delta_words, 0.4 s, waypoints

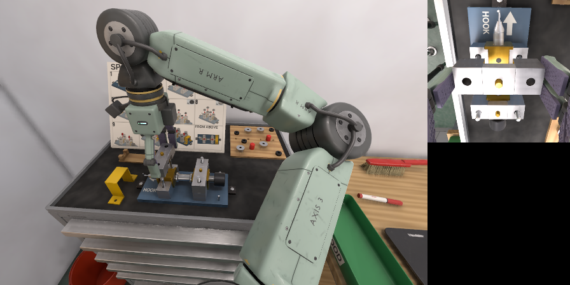R -124 269 294, 0 100 0, 6 0 100, 92. Base. Camera 1347, 0 61 80, 100 0 0

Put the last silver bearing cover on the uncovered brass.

R down 27 tipaway 0 close 10 B500500500
